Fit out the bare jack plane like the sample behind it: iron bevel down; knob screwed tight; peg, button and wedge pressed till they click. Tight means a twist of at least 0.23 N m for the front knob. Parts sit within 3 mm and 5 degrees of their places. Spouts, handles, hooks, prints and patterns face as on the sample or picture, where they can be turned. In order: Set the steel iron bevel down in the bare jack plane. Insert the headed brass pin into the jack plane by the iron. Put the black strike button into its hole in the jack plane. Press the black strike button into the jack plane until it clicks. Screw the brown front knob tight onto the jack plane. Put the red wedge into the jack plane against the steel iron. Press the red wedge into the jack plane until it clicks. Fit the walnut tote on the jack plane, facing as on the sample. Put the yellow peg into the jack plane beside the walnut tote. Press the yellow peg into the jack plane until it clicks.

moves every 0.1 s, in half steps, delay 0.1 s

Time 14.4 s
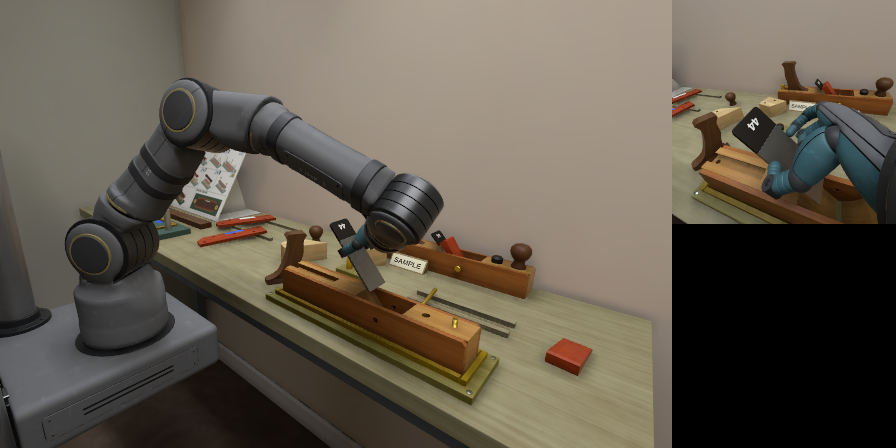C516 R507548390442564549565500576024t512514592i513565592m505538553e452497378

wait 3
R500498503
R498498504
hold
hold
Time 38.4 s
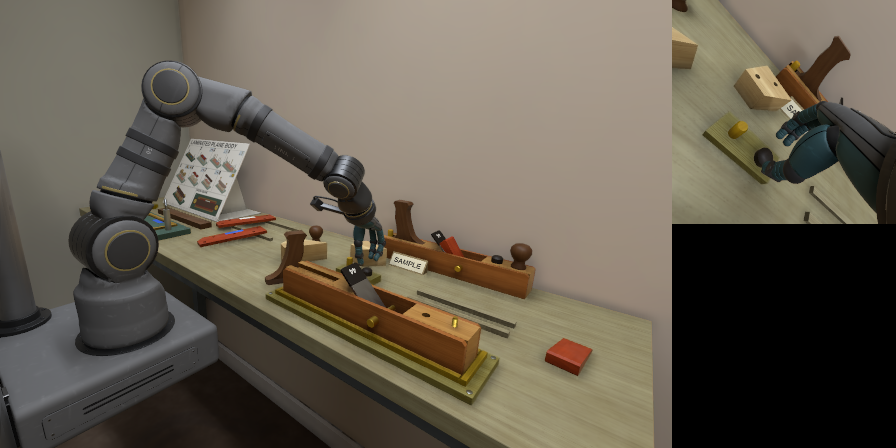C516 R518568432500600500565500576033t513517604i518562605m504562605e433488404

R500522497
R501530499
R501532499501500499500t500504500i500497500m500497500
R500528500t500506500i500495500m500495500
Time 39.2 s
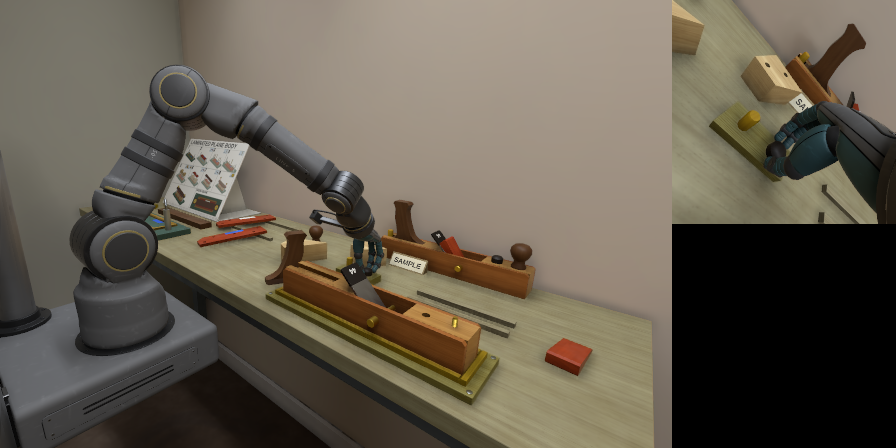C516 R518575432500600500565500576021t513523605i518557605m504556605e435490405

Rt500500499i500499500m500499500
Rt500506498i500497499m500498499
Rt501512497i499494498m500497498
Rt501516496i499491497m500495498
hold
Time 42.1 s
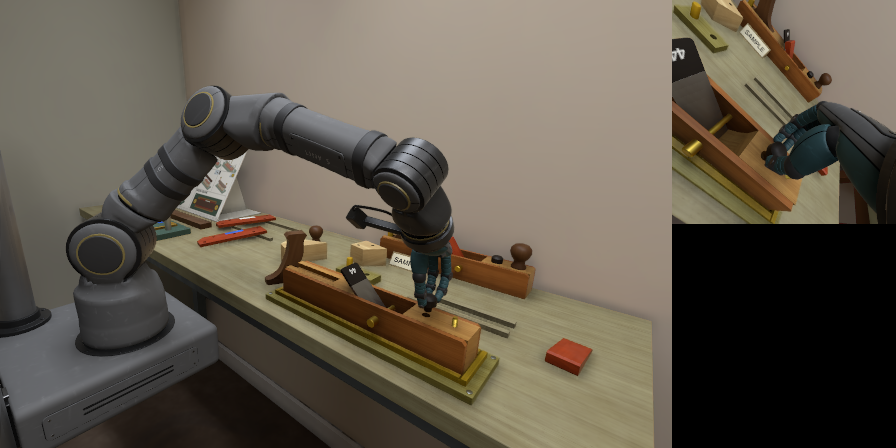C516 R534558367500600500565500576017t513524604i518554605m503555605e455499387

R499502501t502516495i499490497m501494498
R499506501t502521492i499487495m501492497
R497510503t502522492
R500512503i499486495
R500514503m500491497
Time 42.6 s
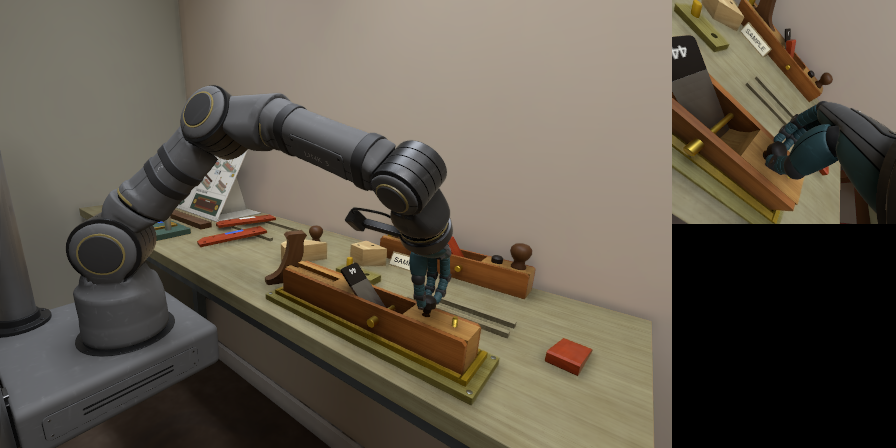C516 R534559367500600500565500576016t513525604i518553605m504554605e455499387

R500514503
R500516500
R500516500
R500518500t503525490i500484494
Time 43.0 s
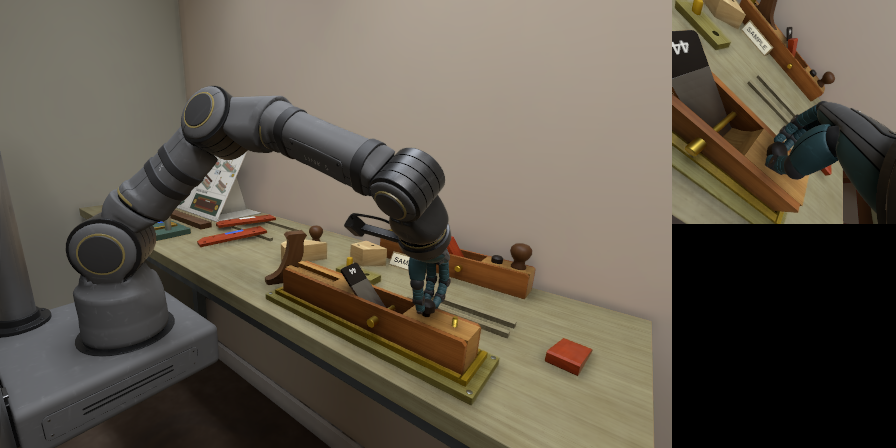C516 R534561367500600500565500576016t513525604i517553605m503554605e455499388

R501520501t503527488i500482493m501490496
R501524501t503530486i499480492m501489495
R501524501t503529487
R501526501
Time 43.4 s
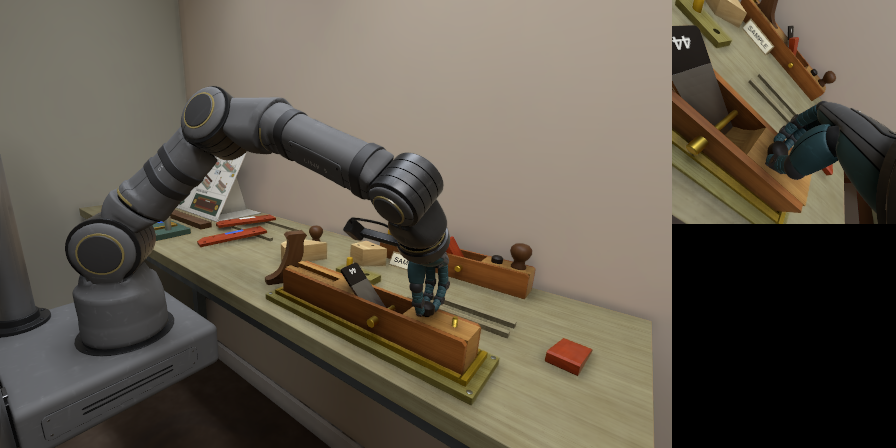C516 R534562368501600500565500576015t513526604i516554605m503554605e455499388

Ri502480492m501490496
R503522497
hold
hold
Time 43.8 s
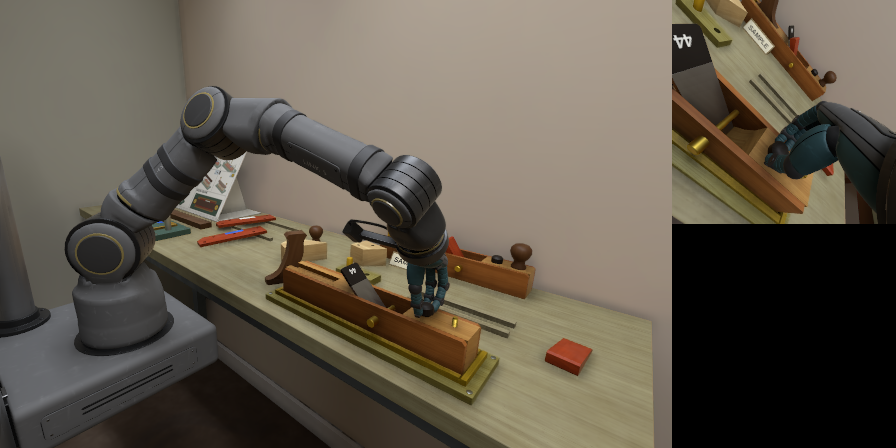C516 R534563368501600500565499576015t515526604i516553605m503553604e455499388

hold
R503512500t501516495i501490497m501495499
R501504501t499500500i500499500m500499500
R501502501t500499500i500501500m500501500
R501502501t500499500i499502500m500502500
R500500500t500499500i499502500m500502500
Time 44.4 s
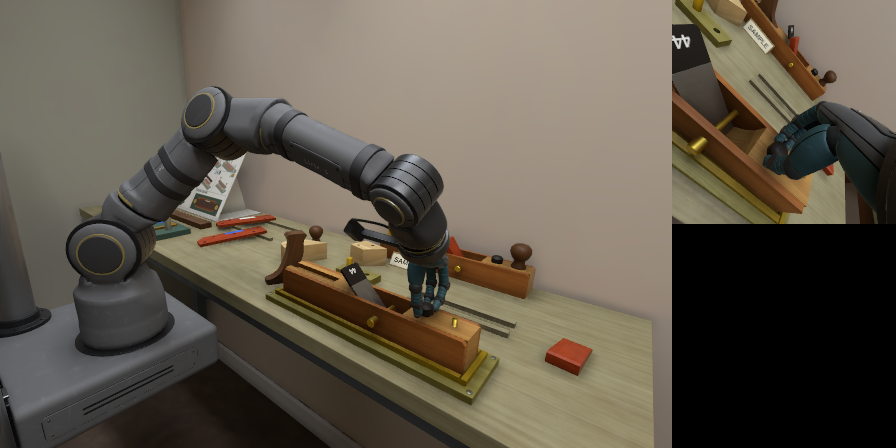C516 R534562368500600500565500576019t515523604i517555605m503554604e455499388

Rt500498500i499503500m500503500
R500496500t499494500i500505500m500506501
R500492500t498495500i501506500m501507501
R503482500i502503500m501504501
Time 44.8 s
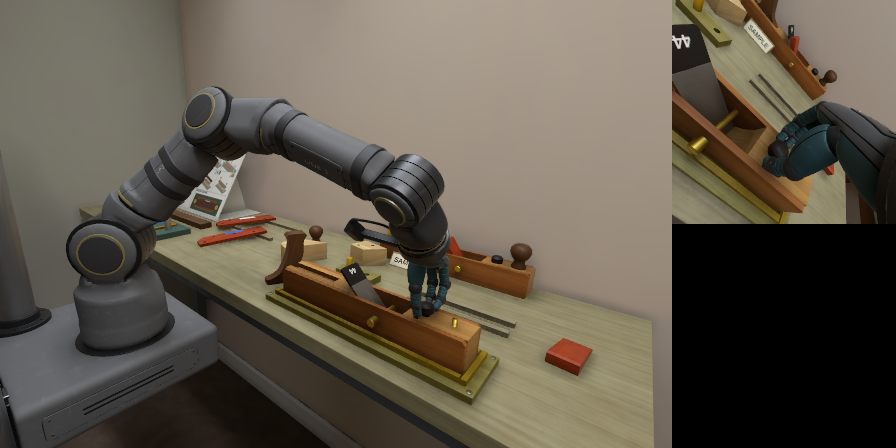C516 R534562367500600500565500576026t515520604i516559605m503559604e455499388

R504472499t498504500i502497500m501498500
R504474499t499506500m500496500
R501482499i500496500m500496500
Rt500504500i500496500m500496500
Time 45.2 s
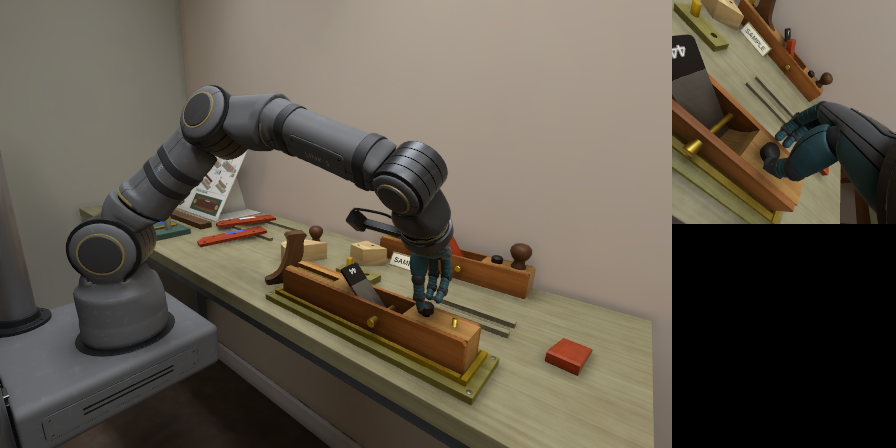C516 R534559367500600500565500576024t513522604i518558605m504558605e455499387

R500498500t500504500i500496500m500496500
R501502501i500496500m500496500
R501504501t500504500i500496500m500496500
R501506501t500504500i500496500m500496500
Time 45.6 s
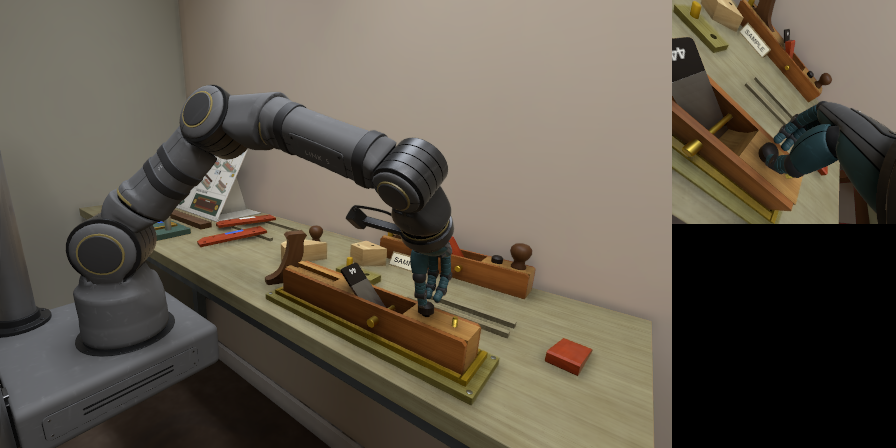C516 R534558367500600500565500576015t513526604i518554605m504554605e455499387

Rt500504500i500495500m500496500
R500508500t500504500i500495500m500496500
R500510500t500499500i500495500m500496500
R500514500i500494500m500501500
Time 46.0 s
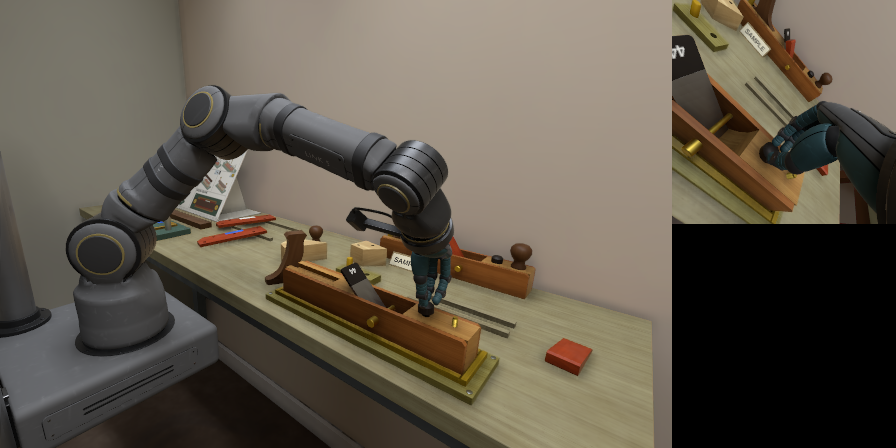C516 R534559367500600500565500576008t513529605i518550606m503550605e455499387

R500518500t500504499i500497499m500499500
R499522499t501509498i499495498m500498500
R499524499m500498499
R499526499
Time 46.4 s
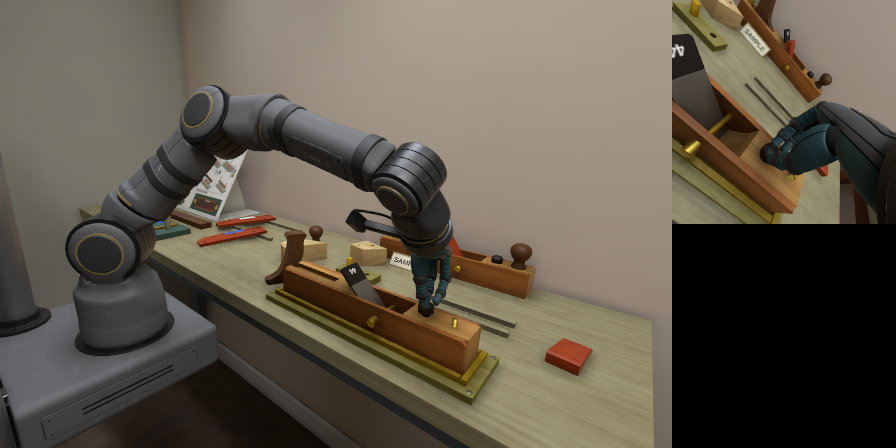C516 R534559368501600500565499576008t513529605i518549606m503551605e455499387

R499530499
hold
hold
hold
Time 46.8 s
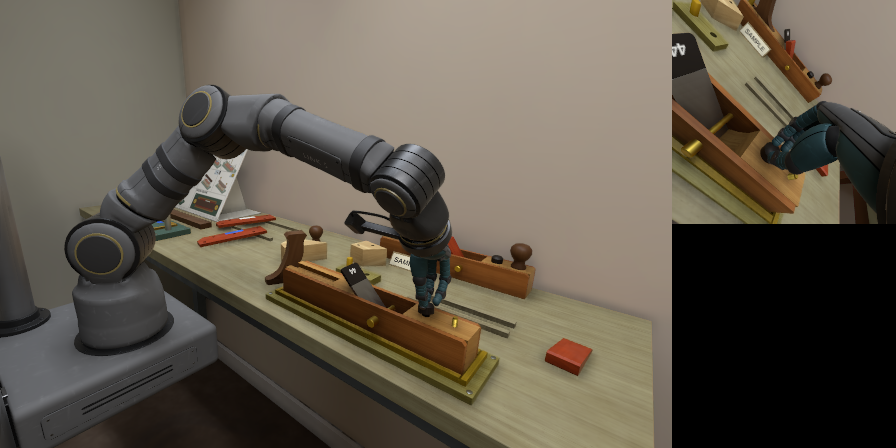C516 R534559368502600500565499576008t513530604i517550606m503552605e455499387

R500530497
hold
R500532497
R501534499
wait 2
R502532496
R500532494
R500532492
R502532490
hold
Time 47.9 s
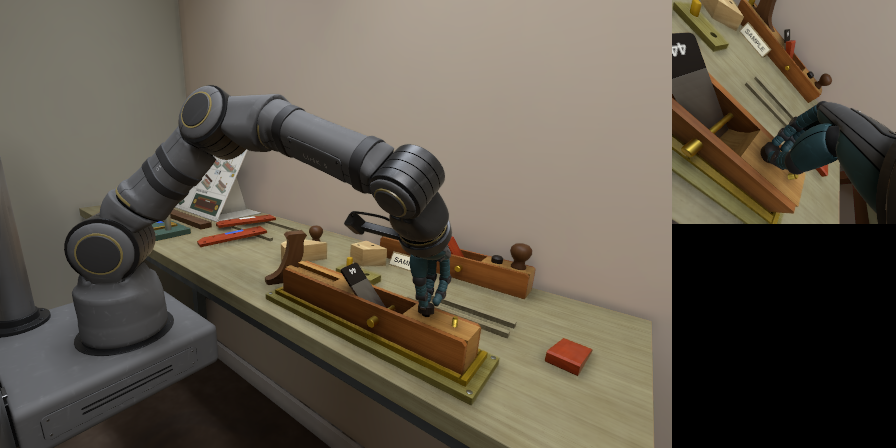C516 R534559367502600501565499576008t513530604i518551606m503552605e455499387

hold
hold
R502530493
R502526493
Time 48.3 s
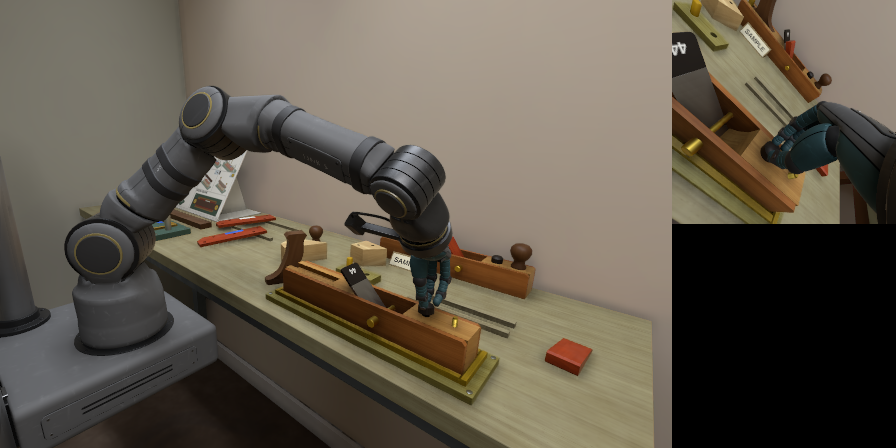C516 R534559367502600501565498576008t513531604i518552606m503552605e455499387

R502522493
R503520494
R503518494
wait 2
R502516496
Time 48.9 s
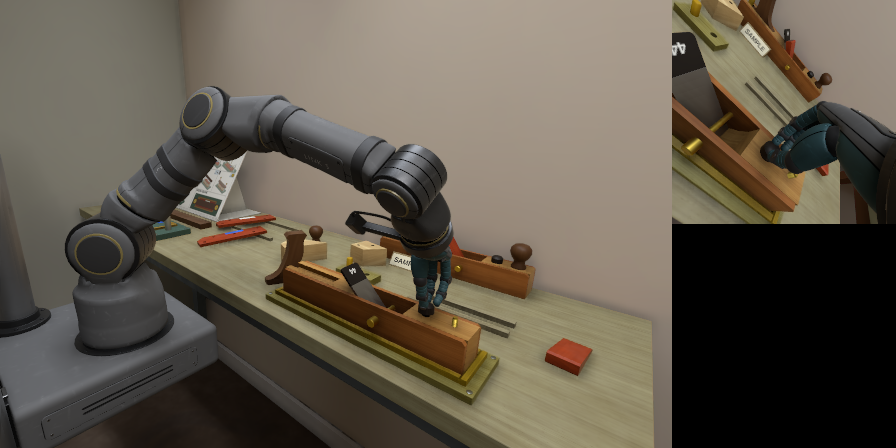C516 R534559367501600501565499576008t514531604i518552606m503552605e455500386

R502514493
R502510493
R502508493
hold
R502508496
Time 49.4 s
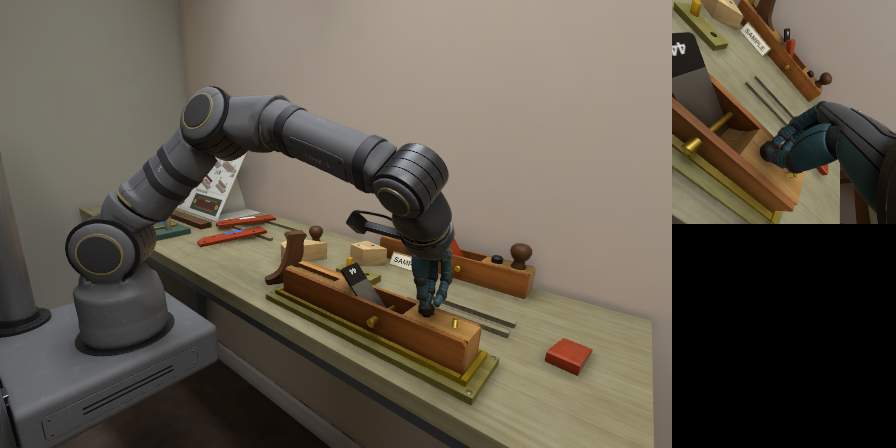C516 R534559367500600500565499576008t514531604i518551606m503552605e455500386

hold
hold
R502510496507500502500
R502512493514500503500
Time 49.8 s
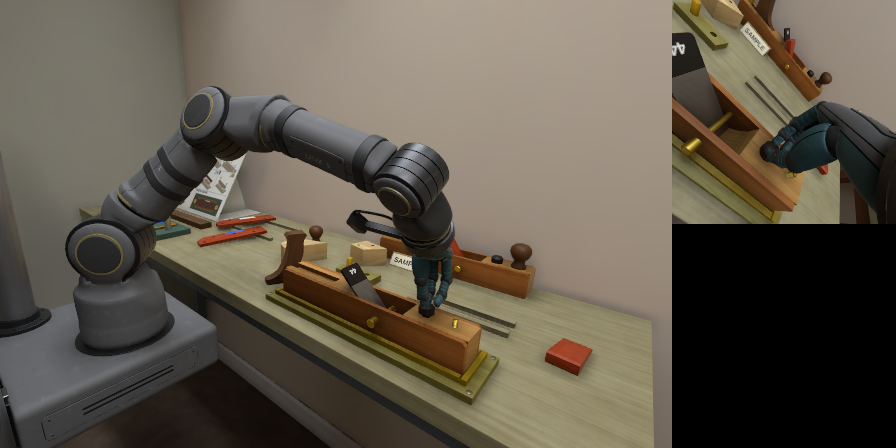C516 R534559366500600501565499576007t514531604i518551606m503551605e455500386

R500514492523500504500
R502514490525500504500
R500518492521500502500
R500520494
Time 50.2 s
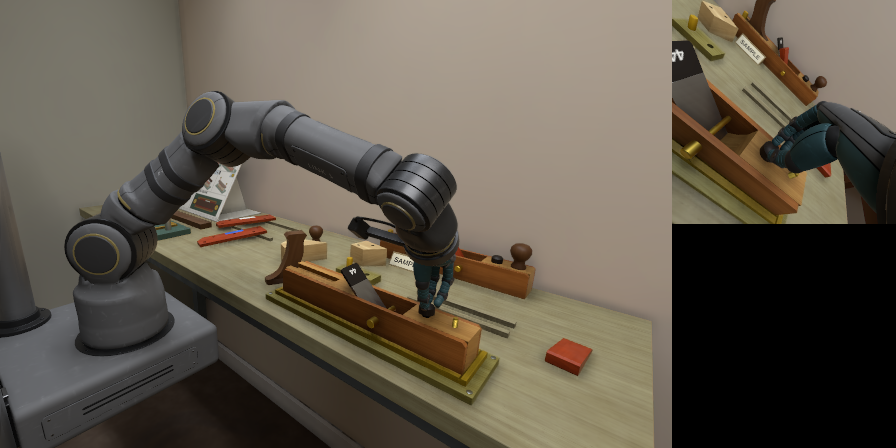C516 R534559366499599512565491576007t514532604i518551606m503551605e457501383

hold
hold
hold
R502520496508500503500
R502520493516500502500
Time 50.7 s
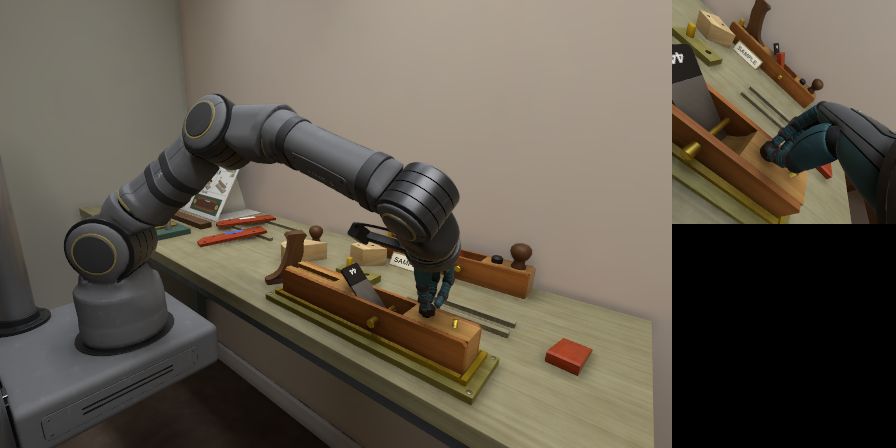C516 R534559366500599516564488575007t514532604i518552606m503552605e458502381

R502524493517500503500
R500526494
R500530497
R500530500
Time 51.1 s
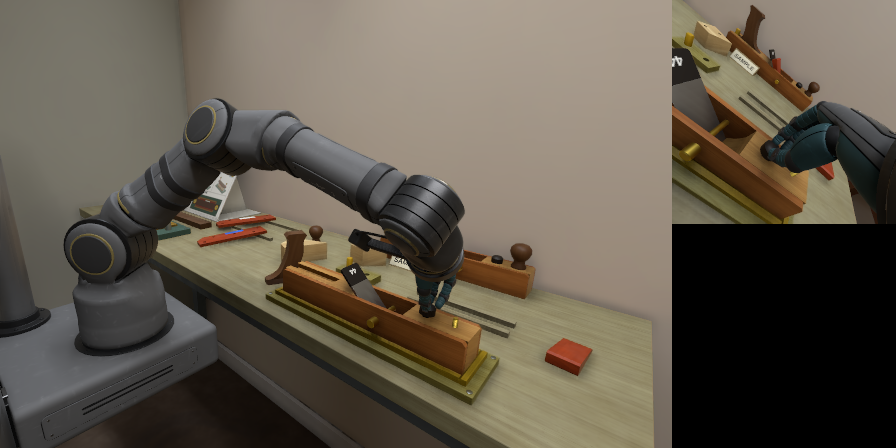C516 R535560365499597524564482574007t514533604i518553607m503552605e460504378

R500532500
hold
hold
hold
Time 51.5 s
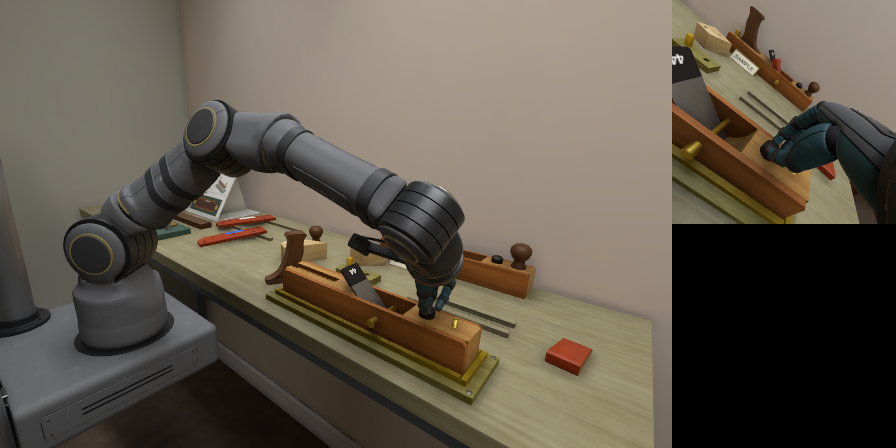C516 R534561365500597525564481574007t514533604i518552607m503552605e460505378

R501510501
R501494501
R501476501
R501462504t499504499i500494498m500497499e494490508
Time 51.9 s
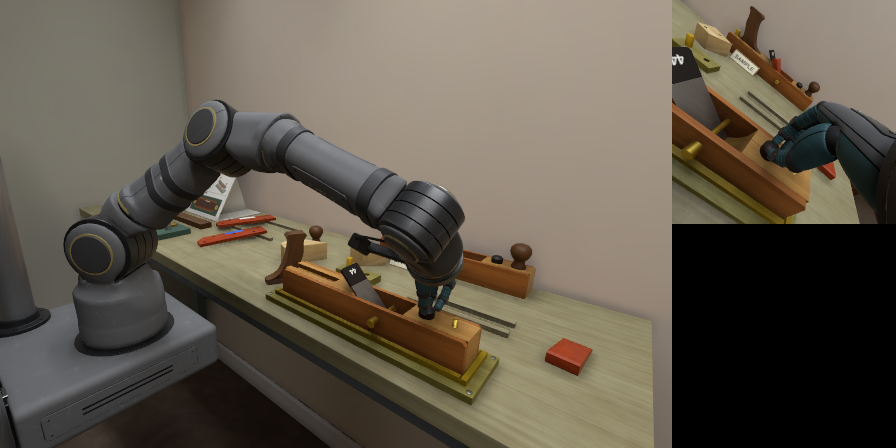C516 R534560365499597525564482574007t514532604i518552606m503552605e460505378

R495454518497496500500t500501500i500501500m500501500e488484517
R486458541496492501500t500493501i500509501m500506501
R474466574492482500500t500487501i500512501m500511501
R464476605489476502500t499482501i500515500m500515501
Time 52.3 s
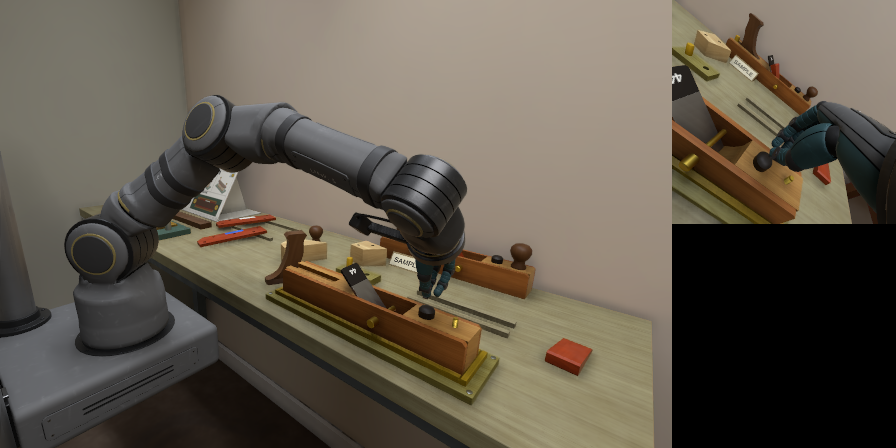C516 R534554367498597523563483575003t514534604i517549605m503551605e458502380

R455486627487470501500t499480500i500516499m500518500
R450496640484468501500t499483500i500514500m500515500
R449504644484468501500t500488500i500509500m500508500
R449506644484468501500m500502500
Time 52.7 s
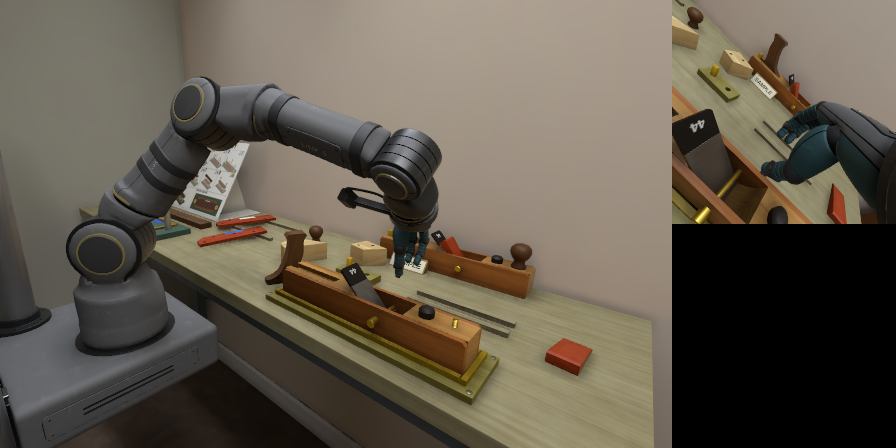C516 R527551385495599516552489585042t513513605i517567605m503569605e450495388

R449506644486468500500
R449506644486466500500
R449506644486466500500e456484538
R447506643484466501500
